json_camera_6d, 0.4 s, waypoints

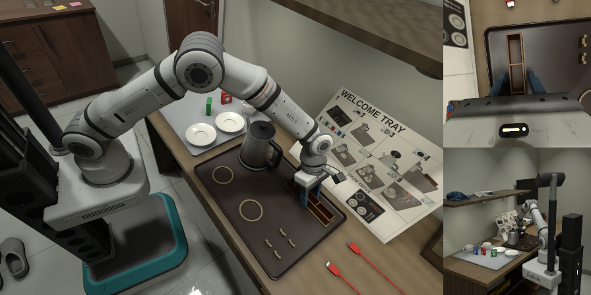R 290 166 735, 14 84 53, -82 40 -41, 48. Base. Camera 682, 6 -65 -76
{"arm": {"position": [0.290, 0.166, 0.735], "rotation": [0.553, 0.379, -0.742, -0.821, 0.398, -0.409], "gripper": 0.048}, "base": [0.000, 0.000, 0.000]}

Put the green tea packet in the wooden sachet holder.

{"arm": {"position": [0.231, 0.055, 0.684], "rotation": [0.426, 0.473, -0.771, -0.883, 0.404, -0.240], "gripper": 0.048}, "base": [0.000, 0.000, 0.000]}
